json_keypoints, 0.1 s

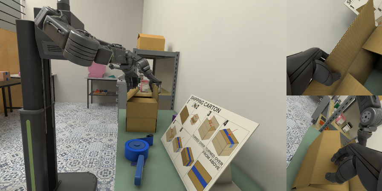R 436 -69 1026, 11 3 -99, 37 93 6, 30, tips 12 18 105, 18 61 106, 3 61 105, -11 62 103, -23 62 92. L 608 74 991, 0 0 -100, -94 35 0, 3, tips 14 -29 103, 17 -51 104, 3 -39 106, -11 -42 102, -23 -44 92. Base. Camera 401 -973 1165, 12 97 -20, 99 -11 6
{"right": {"points": [423.5, -71.8, 1145.5, 426.8, -92.0, 1024.7, 445.4, -45.4, 1027.8], "thumb": [12.4, 18.2, 104.6], "index": [17.9, 61.0, 105.6], "middle": [3.4, 61.0, 105.0], "ring": [-10.7, 61.5, 102.6], "little": [-23.1, 62.4, 92.0]}, "left": {"points": [607.5, 74.1, 1111.1, 596.7, 78.2, 991.1, 618.4, 70.1, 991.2], "thumb": [13.6, -29.5, 102.9], "index": [17.3, -51.1, 103.6], "middle": [2.7, -39.3, 105.7], "ring": [-10.7, -42.3, 102.4], "little": [-23.4, -43.6, 91.8]}, "base": [0.0, 0.0, 0.000]}

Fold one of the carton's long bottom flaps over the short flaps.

{"right": {"points": [425.9, -29.3, 1117.3, 425.3, -50.3, 996.5, 438.7, -1.5, 998.6], "thumb": [12.3, 17.7, 104.8], "index": [18.1, 61.3, 105.5], "middle": [3.5, 60.9, 105.7], "ring": [-10.7, 62.2, 102.5]}, "left": {"points": [607.9, 74.3, 1110.6, 595.3, 78.9, 990.6, 620.3, 69.6, 990.6], "thumb": [13.7, -28.0, 102.8], "index": [17.3, -55.1, 103.6], "middle": [2.7, -40.3, 104.7], "ring": [-10.7, -46.3, 102.4], "little": [-23.4, -47.6, 91.8]}, "base": [-0.1, -0.2, 0.000]}
